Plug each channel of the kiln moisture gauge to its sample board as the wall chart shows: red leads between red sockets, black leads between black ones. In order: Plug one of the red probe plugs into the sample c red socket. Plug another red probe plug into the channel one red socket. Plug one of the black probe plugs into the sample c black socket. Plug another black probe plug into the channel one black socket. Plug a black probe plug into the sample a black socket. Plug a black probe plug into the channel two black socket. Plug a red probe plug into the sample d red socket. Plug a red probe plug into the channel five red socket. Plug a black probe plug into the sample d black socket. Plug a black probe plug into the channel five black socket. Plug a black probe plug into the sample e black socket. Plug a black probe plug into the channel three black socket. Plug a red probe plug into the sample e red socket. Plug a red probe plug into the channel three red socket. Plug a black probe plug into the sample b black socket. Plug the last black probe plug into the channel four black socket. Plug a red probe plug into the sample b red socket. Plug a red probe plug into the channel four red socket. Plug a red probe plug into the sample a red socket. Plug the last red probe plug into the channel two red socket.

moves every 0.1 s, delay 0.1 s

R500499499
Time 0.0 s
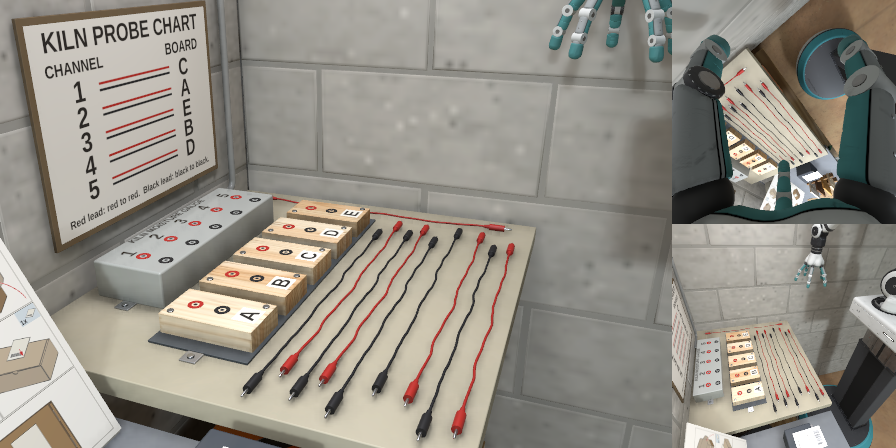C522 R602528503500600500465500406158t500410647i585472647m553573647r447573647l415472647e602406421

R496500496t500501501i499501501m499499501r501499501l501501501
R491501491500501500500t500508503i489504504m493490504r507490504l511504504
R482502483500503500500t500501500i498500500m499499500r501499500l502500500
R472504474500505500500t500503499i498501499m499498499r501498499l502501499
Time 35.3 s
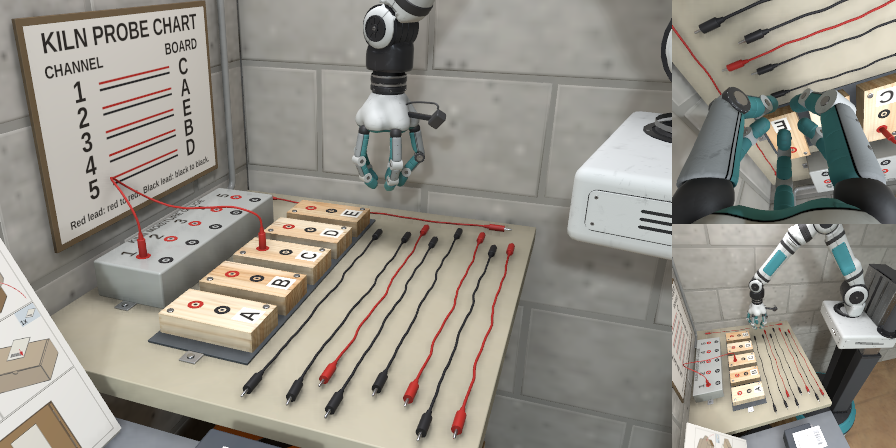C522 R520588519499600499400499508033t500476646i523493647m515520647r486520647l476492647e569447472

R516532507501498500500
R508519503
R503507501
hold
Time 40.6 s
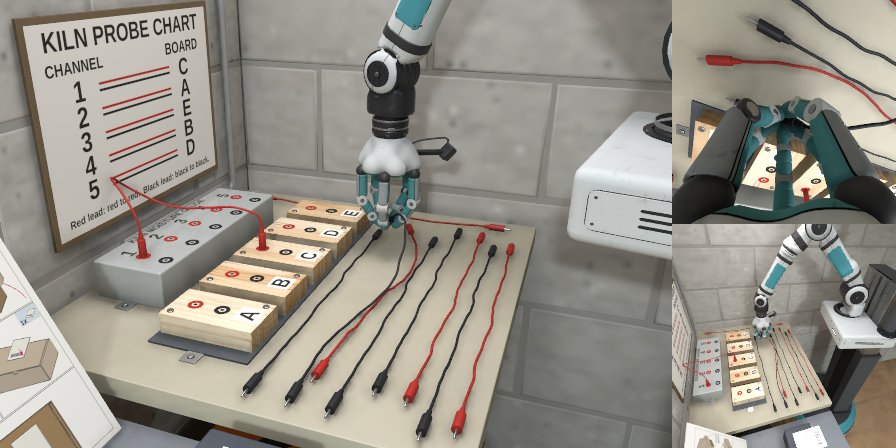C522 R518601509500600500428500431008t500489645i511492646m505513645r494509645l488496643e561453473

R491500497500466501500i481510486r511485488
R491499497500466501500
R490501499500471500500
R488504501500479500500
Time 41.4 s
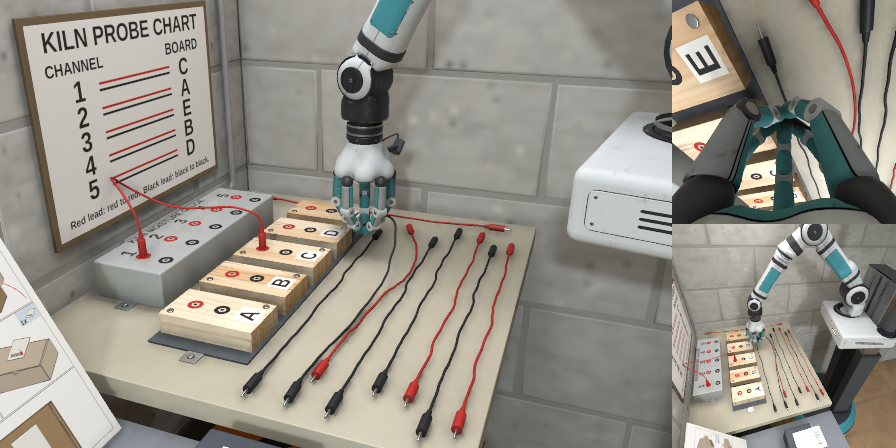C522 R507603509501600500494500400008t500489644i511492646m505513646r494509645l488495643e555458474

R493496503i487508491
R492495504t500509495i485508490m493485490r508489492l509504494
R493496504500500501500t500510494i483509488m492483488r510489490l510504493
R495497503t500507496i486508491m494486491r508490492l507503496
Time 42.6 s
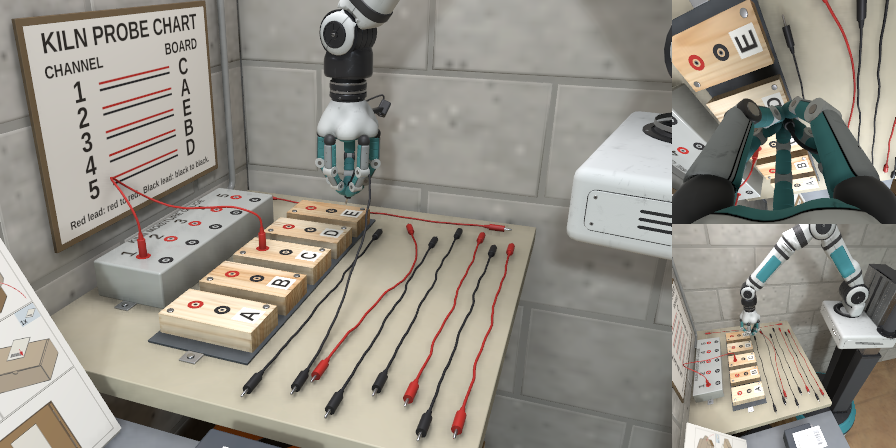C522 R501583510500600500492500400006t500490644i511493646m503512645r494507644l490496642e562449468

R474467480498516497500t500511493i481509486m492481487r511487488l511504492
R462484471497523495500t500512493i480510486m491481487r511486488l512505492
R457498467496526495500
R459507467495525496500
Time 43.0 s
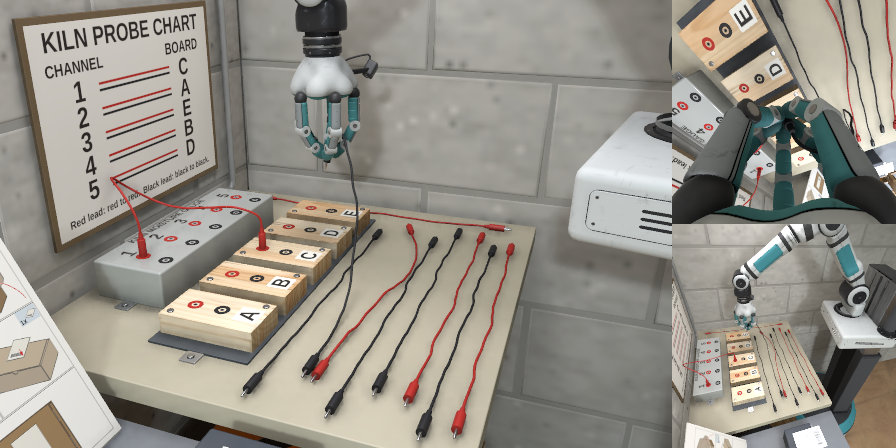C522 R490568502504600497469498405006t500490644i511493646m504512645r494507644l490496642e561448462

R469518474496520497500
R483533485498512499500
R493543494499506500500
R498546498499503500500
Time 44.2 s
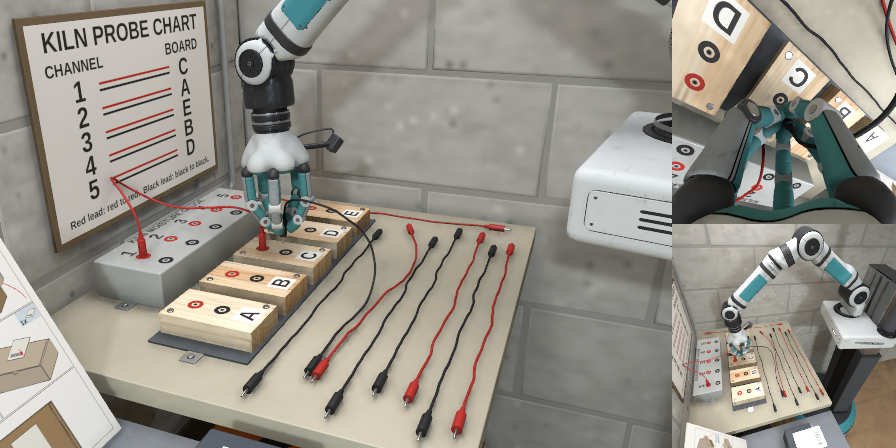C522 R475594489507599489440496420006t500490645i512493646m503512645r493507644l490496643e542466465

hold
R502498501
hold
hold
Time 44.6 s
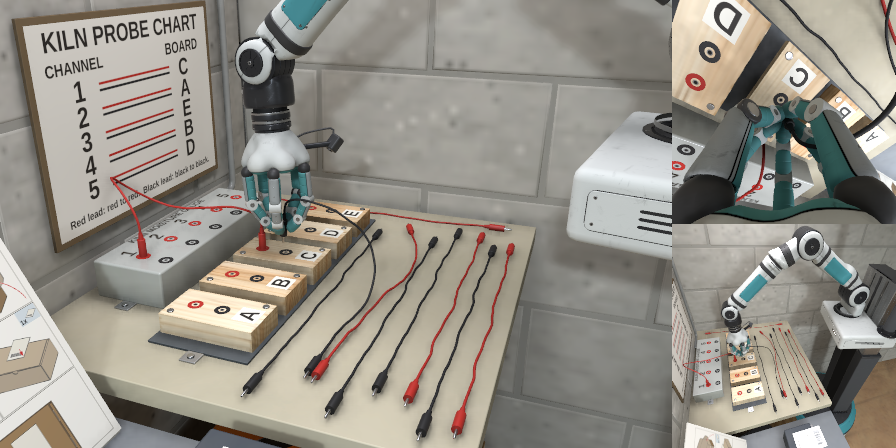C522 R475594490507599489440496420006t500490645i512493646m504512646r493507644l490496643e542466465

hold
R501500501499500499500
R501501501498500499500
R501503501497500498500
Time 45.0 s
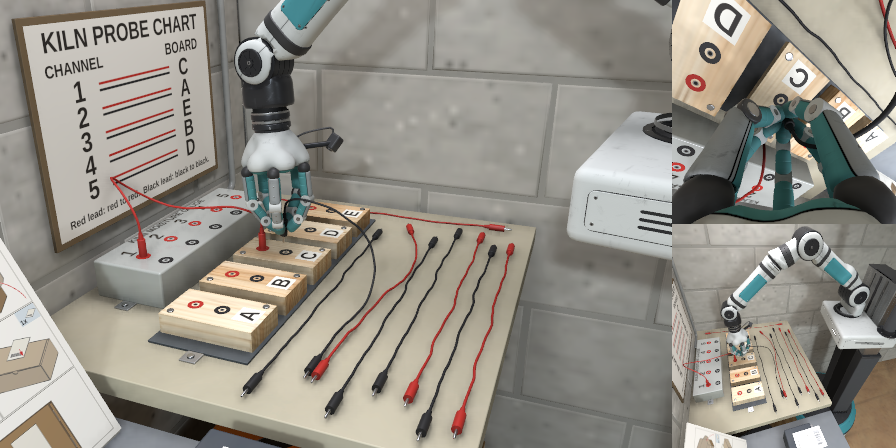C522 R475594490508599489440496420006t500490645i512493646m504512646r493507644l490496643e542466465

R502504501496500497500
R502505502496500497500
R502504502496500498500
R502504501497500498500
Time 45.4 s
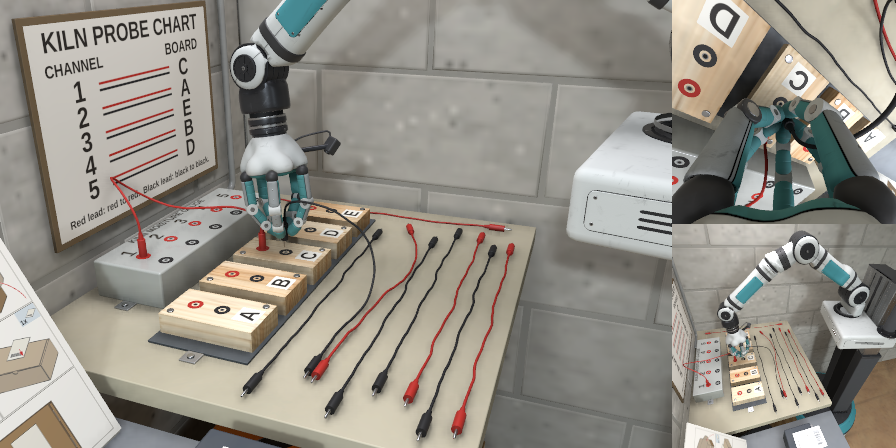C522 R475597490512598482440493420006t500490645i512493646m503512646r494508644l490496643e539471468

R501504501498500499500
R501504501
R502504501499500500500
R502504500
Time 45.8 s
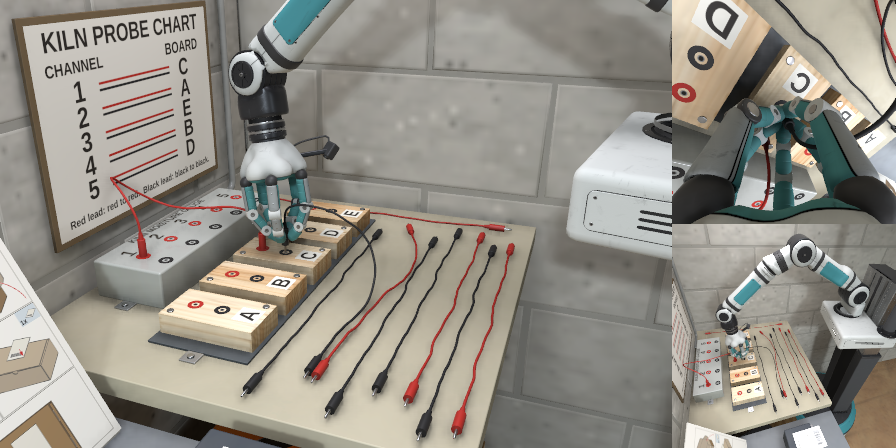C522 R475599490514597480440492420006t500490645i512493646m503512646r494508644l490496643e538473469

R501504500
R501505500t500508495i485508490m493484490r509490492l507503495
R501506500t500510494i482508488m492483488r510488490l509504493
Rt500511493i480509486m491481486r511486488l511504492
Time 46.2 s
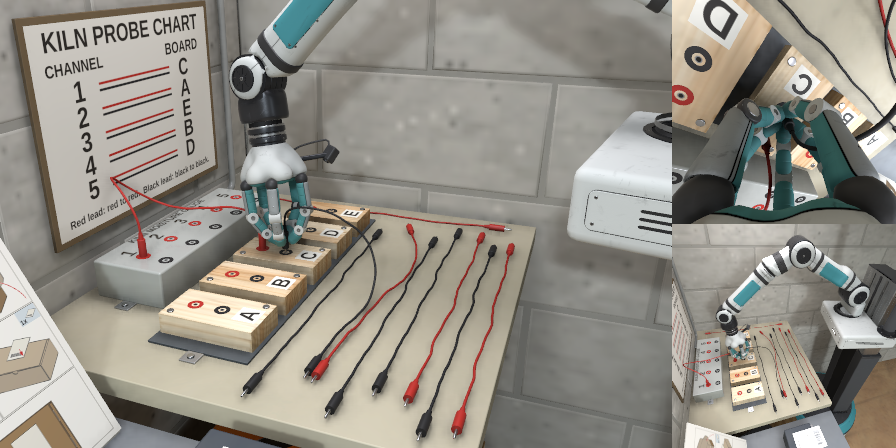C522 R475601490514597480440492420006t500490645i512493646m503512645r494507644l490496642e538474469

Rt500512493r512486488l512504492
R502499500m491481486
hold
hold
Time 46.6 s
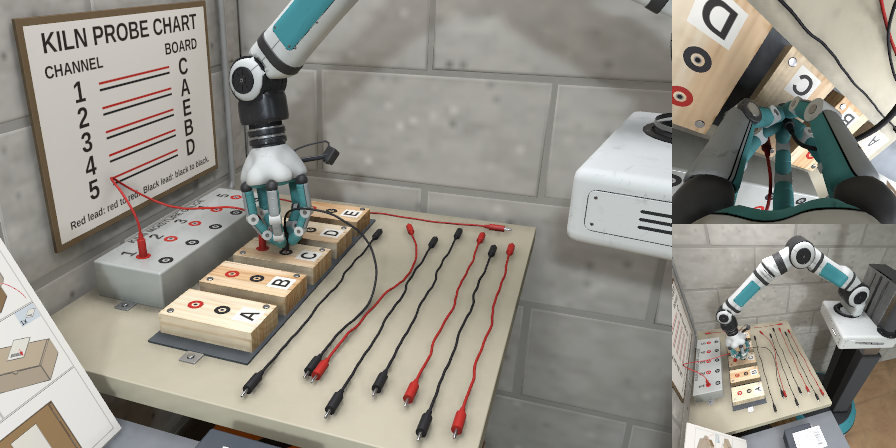C522 R475601490514597480440492420006t500490645i511493646m503512645r493507644l491496642e538474469

R501499500
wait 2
Rt500514491i477510483m489478483r514485486l514506490
Rt500512493i481508487m490482487r512487489l512505492
Rt500504498i493503497m497494497r504495497l504502498
Rt500499500i501500500m501500500r500501500l499500500
Rm501500500r499500500
Rt500499499i500500499m501500499r499500499l500500499
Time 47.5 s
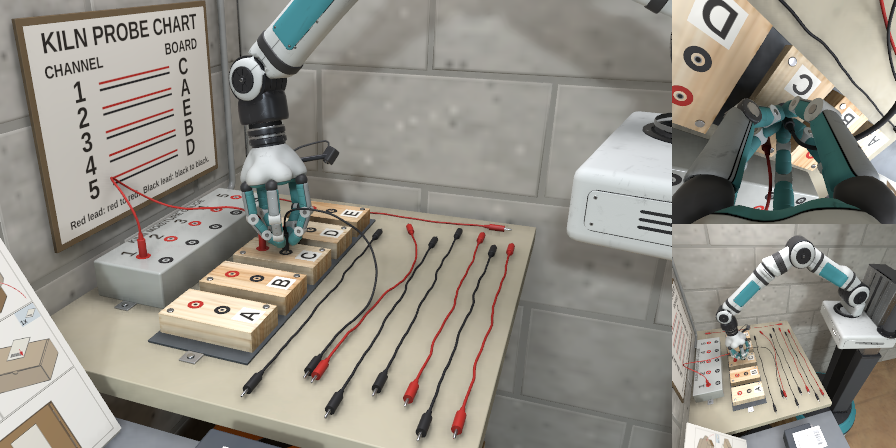C522 R475601490514597480440492420008t500489645i513493647m504513646r493508645l490496643e538474469

Ri500500499m501500499r499500499l500500499
Rt500497499i502499499m501501499r498502499l498499499
Rt500493501i507499500m505505500r496506501l492498502
Rt500488502i510499500m508507501r494510502l487496503
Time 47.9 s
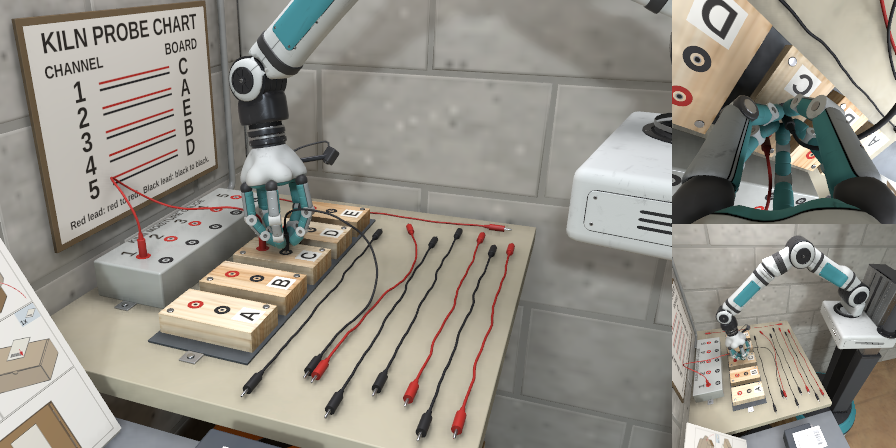C522 R475601490514597480440492420015t500485645i516492646m506515645r491510644l486494642e538474469

Rt500488502i511499501m509508501r493511502l485496504
Rm507505501r495509501
Rl495499502
Rt500498500i502500500l499500501
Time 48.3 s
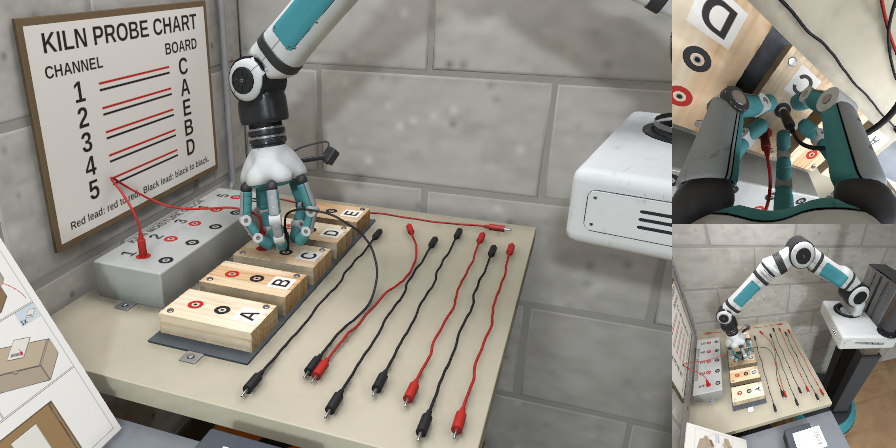C522 R475601490514597480440492420038t500473647i526491647m515522646r484522646l472491646e538474469

hold
R502499500501500500500m501500500l501501500
R503497499506500504500
R503495497511499508500
R504493496513499509500
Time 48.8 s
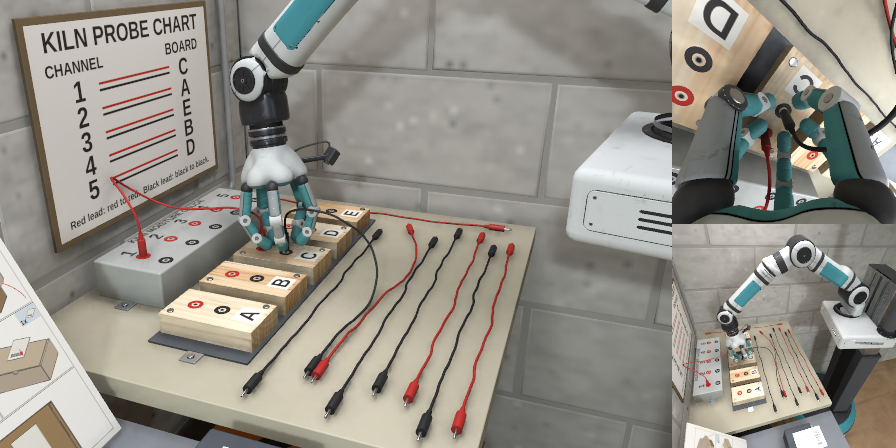C522 R475600490510599486440495420040t500472646i527491647m516523646r484522646l473491647e540469466

R504494496512500508500
R502496498507500505500
R501498500503500502500
hold
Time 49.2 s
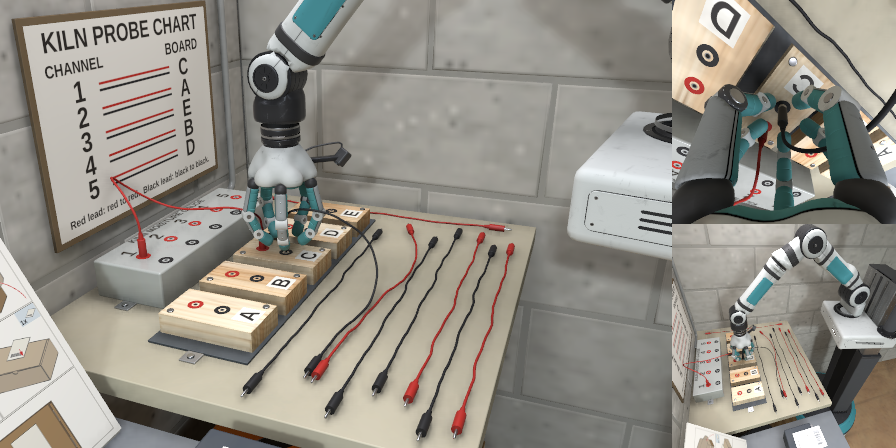C522 R476599489500600500441500419040t500472646i527491647m516523646r484523646l473492647e543464462

Rt500501500i498501500m499499500r500499500l502500500
Rt500505500i495502500m497496500r502497500l505501500
hold
Rt500505500i495502500m497496500r502497500l505502500
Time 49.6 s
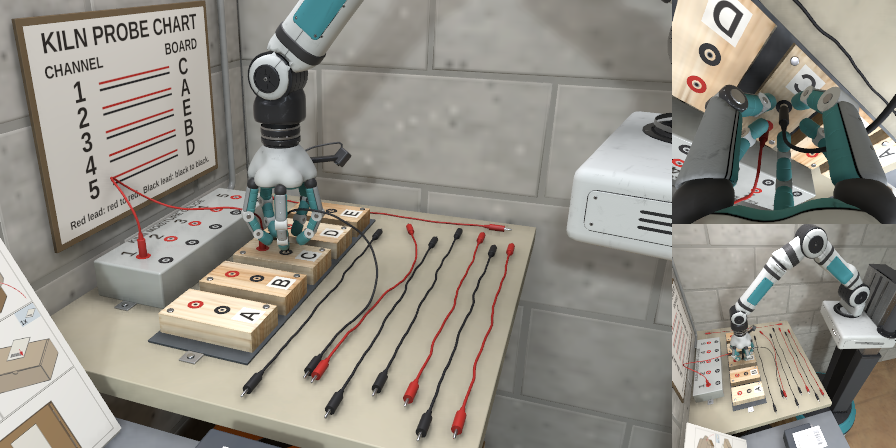C522 R476599489500600500441501419035t500475647i524492647m515521647r485521646l475492647e543464462

Rt500505500i495502500m497496500r503497500l505502500
Rt500505500i495502500m497496500r502497500l505502500
Rt500505500i495502500m497496500r503497500l505502500
Rt500505500i494502500m497496500r502496500l505502500
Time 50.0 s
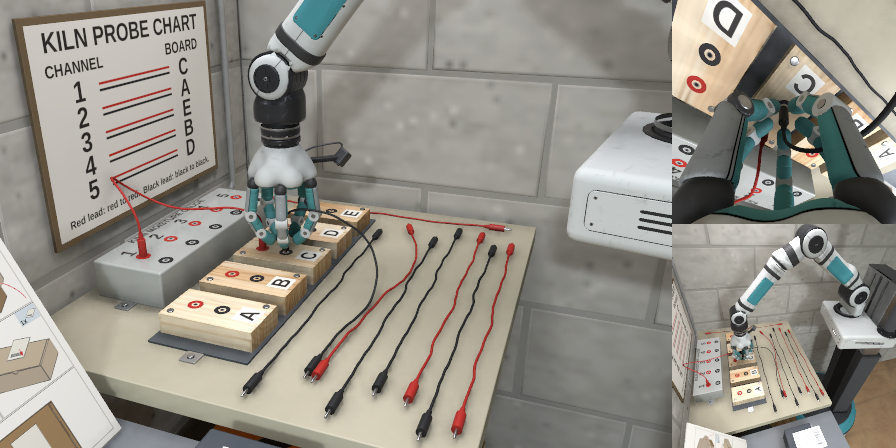C522 R476599489500600500441501419025t500481647i519494647m512516647r487518646l481494647e543464462

Rt500505500i494502500m497496500r502496500l506502500
Rt500505500i494502500m497495500r503496500l506502500
Rt500505500i494502499m497495499r503496500l506502499
Rt500505500i494502499m496495499r503496500l506502499
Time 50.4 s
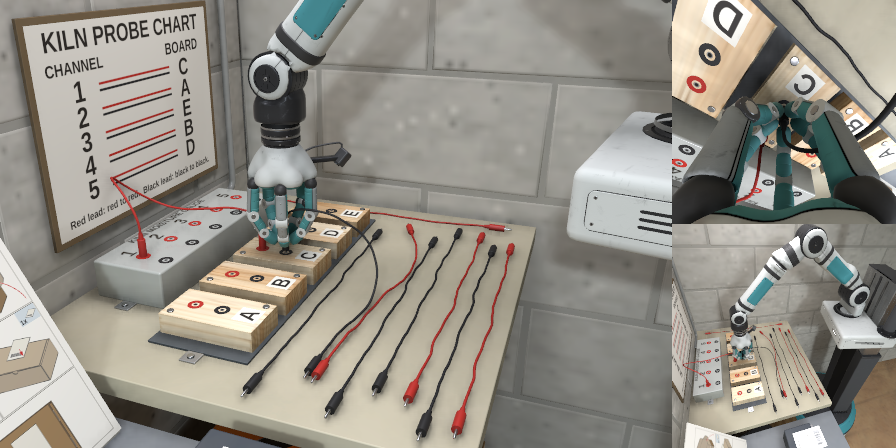C522 R476599489500600500441501419015t500486647i513496647m509512647r489514647l486496647e543464462

Rt500500499i498500499m498497500r503496500l502500499
Rt500499499i499500499m500499499r503496500
Rt500503499i496501498m498497498r501499499l504501498
Rt500515493i481506489m489486489r509488490l519506489
